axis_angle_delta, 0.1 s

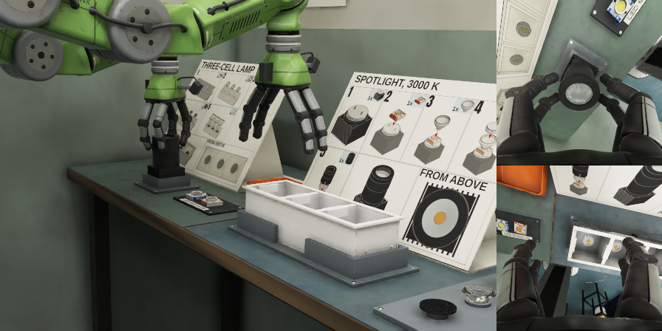R 503 -159 161, 4 3 -100, 17 -98 -3, 126, tips 18 -74 147, 18 74 147, -18 74 147, -18 -74 147. L 499 234 101, 0 0 -100, -91 -42 0, 62, tips 18 39 147, 18 -39 146, -18 -39 146, -18 38 146. Camera -249 -1058 346, 59 78 -20, 80 -60 1

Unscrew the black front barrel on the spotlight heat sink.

right position: 0.0 0.0 0.0
left position: 0.0 0.0 0.0; rotation: 0.00 0.00 -1.00 28.0; gripper: 6.2; thumb: 0.0 0.0 0.0; index: 0.0 0.0 0.0; middle: 0.0 0.0 0.0; ring: 0.0 0.0 0.0
